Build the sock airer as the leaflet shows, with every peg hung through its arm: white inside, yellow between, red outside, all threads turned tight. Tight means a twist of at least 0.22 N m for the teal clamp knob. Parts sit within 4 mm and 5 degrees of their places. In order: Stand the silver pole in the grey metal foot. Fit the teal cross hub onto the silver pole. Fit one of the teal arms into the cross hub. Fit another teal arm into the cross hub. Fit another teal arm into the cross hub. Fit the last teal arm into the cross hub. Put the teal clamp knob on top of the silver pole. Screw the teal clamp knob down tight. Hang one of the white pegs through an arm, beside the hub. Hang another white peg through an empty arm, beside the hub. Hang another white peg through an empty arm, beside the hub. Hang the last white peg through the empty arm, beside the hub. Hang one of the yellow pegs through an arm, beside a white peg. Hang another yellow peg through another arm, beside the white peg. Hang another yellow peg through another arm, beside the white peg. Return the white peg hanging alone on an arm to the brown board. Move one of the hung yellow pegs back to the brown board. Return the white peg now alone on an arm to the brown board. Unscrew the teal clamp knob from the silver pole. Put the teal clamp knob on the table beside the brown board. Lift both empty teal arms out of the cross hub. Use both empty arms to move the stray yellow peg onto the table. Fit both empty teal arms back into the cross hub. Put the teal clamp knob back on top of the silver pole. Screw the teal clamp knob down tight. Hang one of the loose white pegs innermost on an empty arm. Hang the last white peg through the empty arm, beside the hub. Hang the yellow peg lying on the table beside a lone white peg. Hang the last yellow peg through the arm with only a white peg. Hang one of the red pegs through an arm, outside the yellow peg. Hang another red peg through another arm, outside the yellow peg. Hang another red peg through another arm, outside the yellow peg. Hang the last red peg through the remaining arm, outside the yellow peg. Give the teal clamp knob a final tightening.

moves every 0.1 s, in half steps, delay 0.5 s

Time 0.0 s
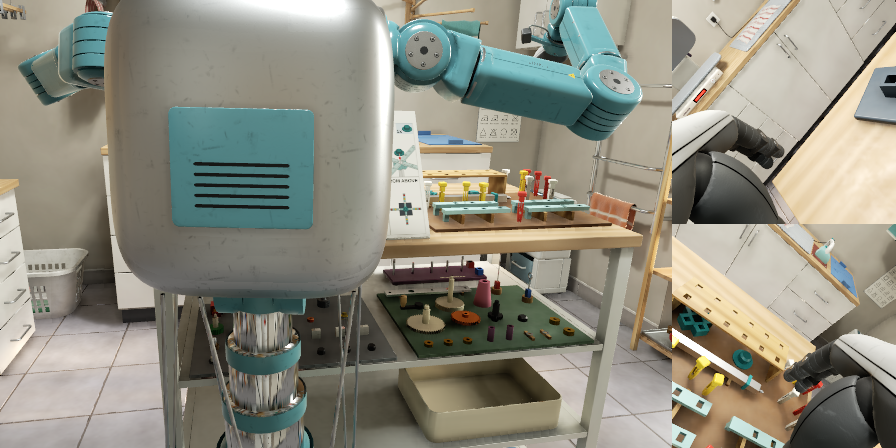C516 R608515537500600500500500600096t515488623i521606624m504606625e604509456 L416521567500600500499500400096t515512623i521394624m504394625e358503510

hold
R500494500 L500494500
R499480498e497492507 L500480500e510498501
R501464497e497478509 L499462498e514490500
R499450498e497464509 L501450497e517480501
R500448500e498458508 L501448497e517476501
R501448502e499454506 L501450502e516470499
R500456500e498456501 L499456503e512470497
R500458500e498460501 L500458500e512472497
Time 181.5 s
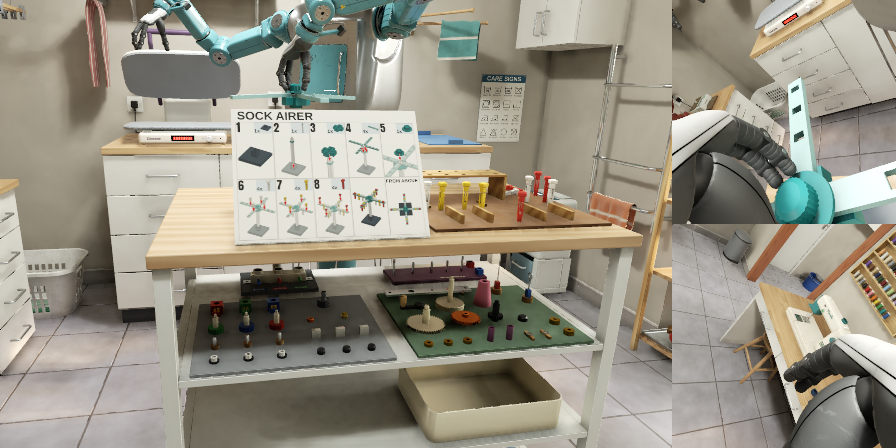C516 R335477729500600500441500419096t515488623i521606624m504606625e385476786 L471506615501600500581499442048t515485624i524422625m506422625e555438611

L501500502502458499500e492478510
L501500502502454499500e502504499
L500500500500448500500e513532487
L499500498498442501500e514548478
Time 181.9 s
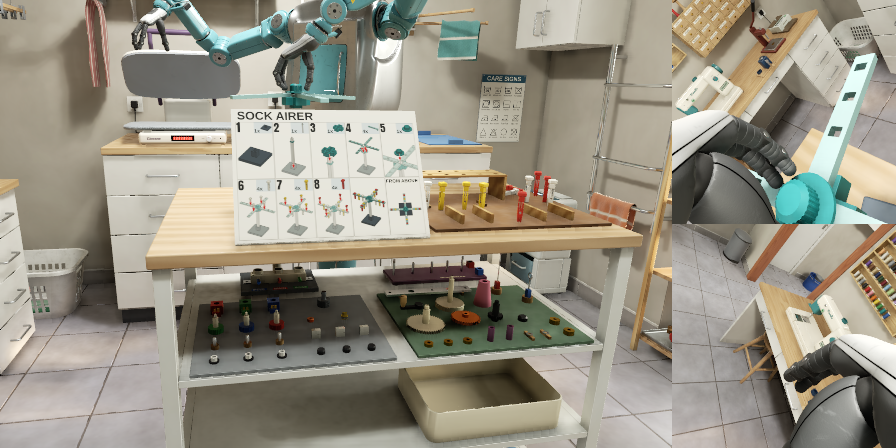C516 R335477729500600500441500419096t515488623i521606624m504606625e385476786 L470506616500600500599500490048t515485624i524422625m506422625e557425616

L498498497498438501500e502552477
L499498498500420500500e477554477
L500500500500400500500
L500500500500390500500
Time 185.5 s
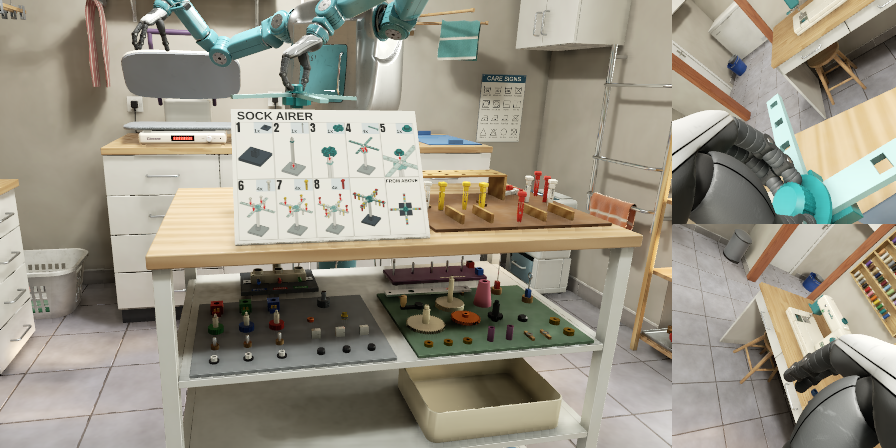C516 R335477729500600500441500419096t515488623i521606624m504606625e385476786 L471506616501600500586499551024t517474624i524435625m506434625e558430614

L500500500500578500500t498492498e489578483
L500500500500588500500t498490498
L500500500500600500500t498489497i500504498m500507497
L500500500500608500500t498488497
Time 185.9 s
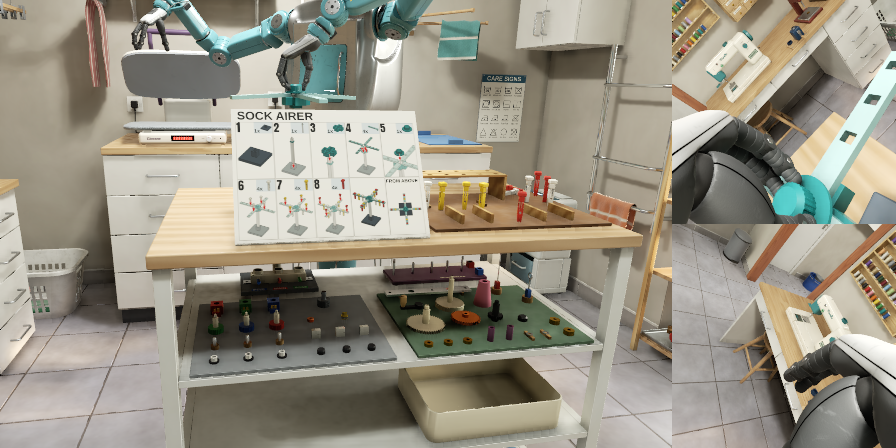C516 R335477729500600500441500419096t515488623i521606624m504606625e385476786 L470506616500600500600500504024t517474624i524435625m506434625e562433614

L498500501500614500500i500503499
L498500501500614500500e391512503
L498500501500614500500e388494512
L498500501497614499500
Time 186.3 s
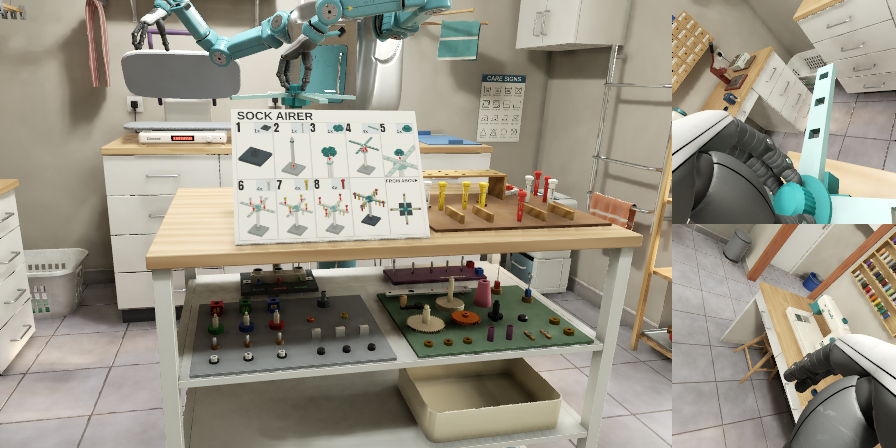C516 R335477729500600500441500419096t515488623i521606624m504606625e385476786 L471506616500600500588500452025t517474624i523435625m506433625e560447610

L498498501497614499500e401490525
L500498500497614499500e412484527
Re500500500 L499498498496614501500e426466530
L499498498494614499500e445454530
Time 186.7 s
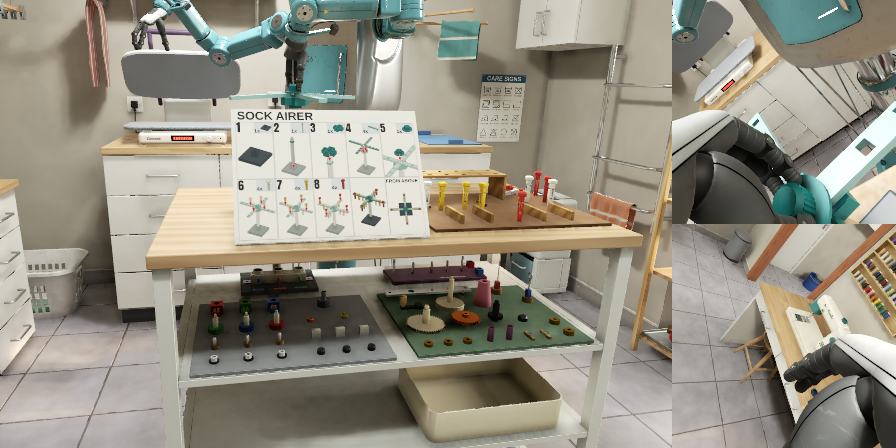C516 R335477729500600500441500419096t515488623i521606624m504606625e384476786 L471506616499600501527501404024t516474624i524435625m506433625e541453609

L500498500494604499500
L501498497496590498500e475468517
L501498497497570499500e487462513
L501498497497552499500t498492498i499502499m500506498
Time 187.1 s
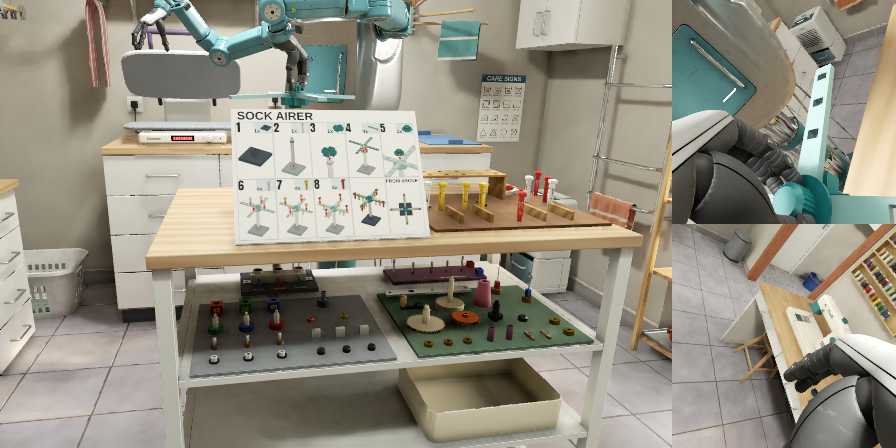C516 R335477729500600500441500419096t515488623i521606624m504606625e385476786 L471506616499600502448501415024t516474624i524435625m506433625e521451614

L500498500498530501500t499496499i500501500m500503499e502498499
Lt500501500i500499500m500499500
hold
Lt500502500i500498500m500498500
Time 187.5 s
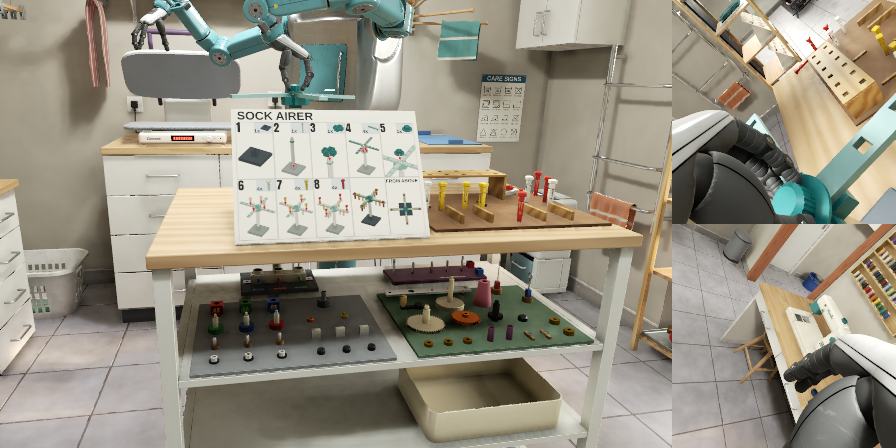C516 R335477729500600500441500419096t515488623i521606624m504606625e385476786 L470506616500600501404500472024t516474624i524435625m506433625e513444618

Lt499502500i500498500m500498500
Lt500504500i500496500m500496500
Lt499509500i500490500m500491500
hold
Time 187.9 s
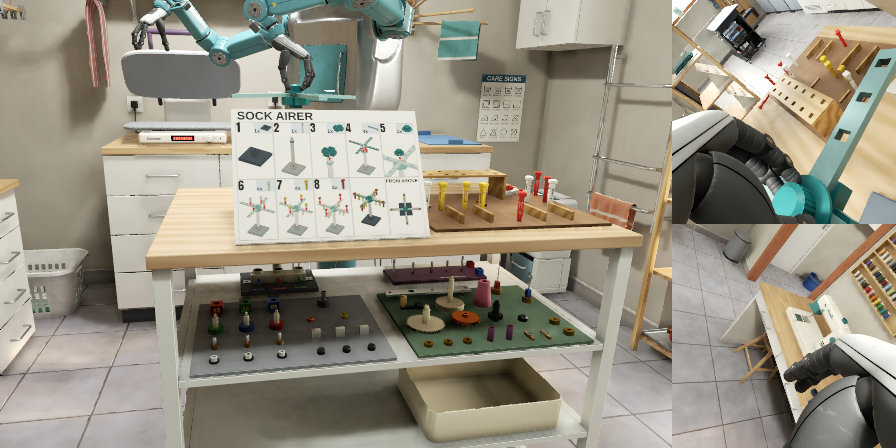C516 R335477729500600500441500419096t515488623i521606624m504606625e385476786 L470506616500600501400500497026t517474624i524434625m506433625e513442619

Li500493500
hold
hold
hold
L500500500500484500500
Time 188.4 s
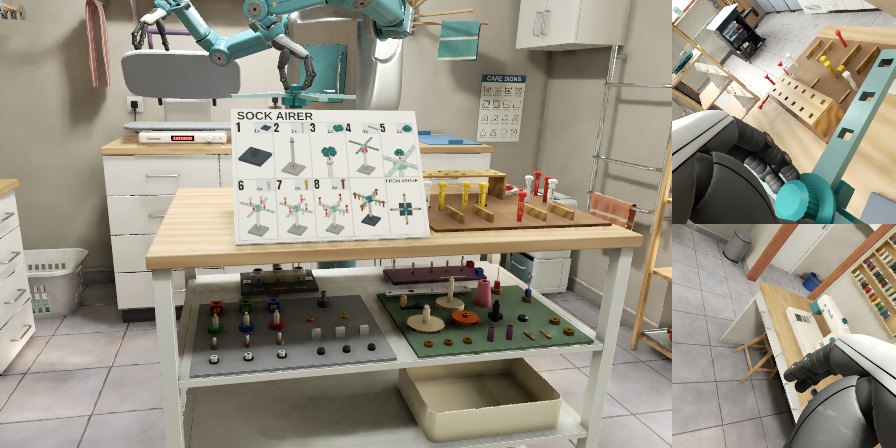C516 R335477729500600500441500419096t515488623i521606624m504606625e385476786 L470506616500600500400500497036t516479624i524429625m506427625e513442619

L500502500500466500500
L502502499502448499500
L501502497502430499500e504514495
L500500500500412500500
L500500500500400500500e530510484
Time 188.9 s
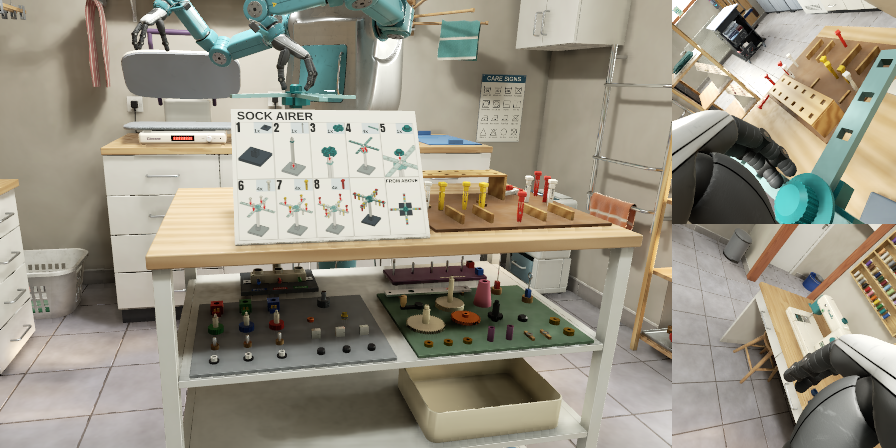C516 R335477729500600500441500419096t515488623i521606624m504606625e385476786 L470506616500600500400500497048t516485624i524422625m506422625e513442619

L502500499500394500500
L502498499500392500500
L500500500500392500500e574498474
L500500500502392499500
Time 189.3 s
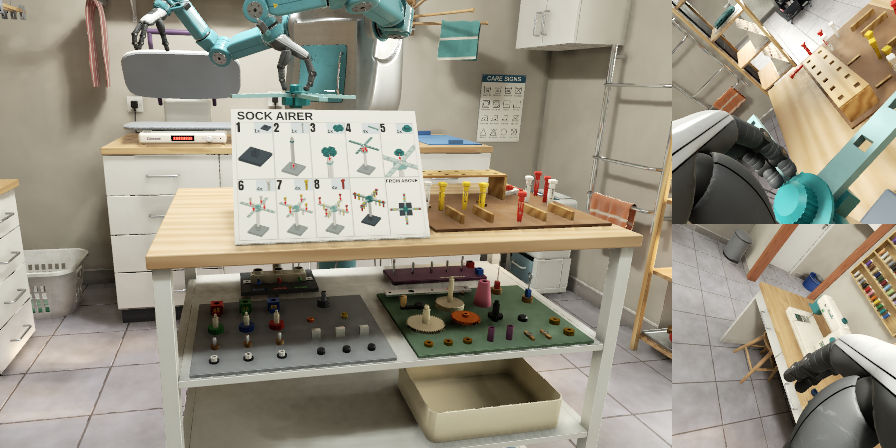C516 R335477729500600500441500419096t515488623i521606624m504606625e385476786 L470506616500600501408500462048t516485624i524422625m506422625e513444618

L500500500501392502500e596488481
L501500502501392502500
L501498502501392502500e603482496
L500498500500394500500
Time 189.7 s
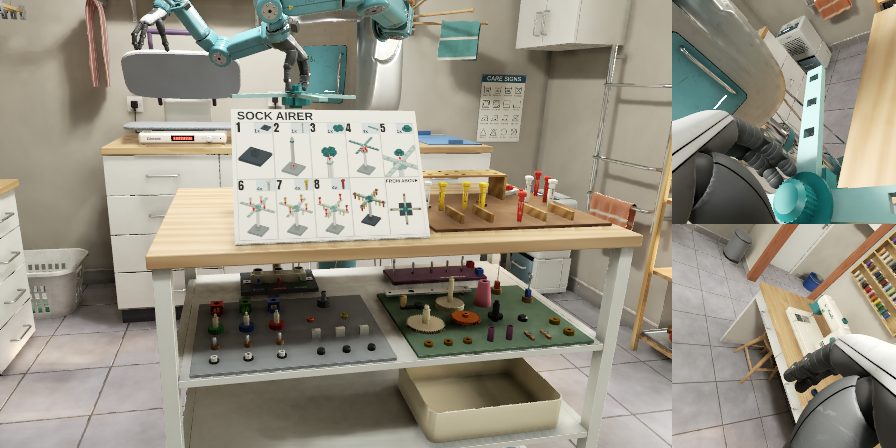C516 R335477729500600500441500419096t515488623i521606624m504606625e384476786 L470506616500600500459500409048t516485624i524422625m506422625e523447614

L500500500500396500500e580462511
L501500502499400503500
L501498502499418503500e535440520
L499498503501440502500
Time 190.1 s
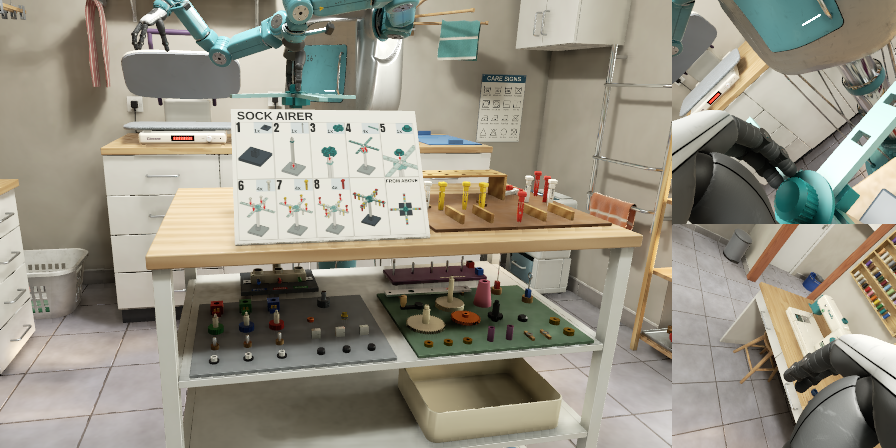C516 R335477729500600500441500419096t515488623i521606624m504606625e385476786 L470506616500600500536500407048t516485624i524422625m506422625e542444610

L498500501500450500500
L498502501500452500500
L501500502500454500500e473434528
L503498501500456500500e485464517
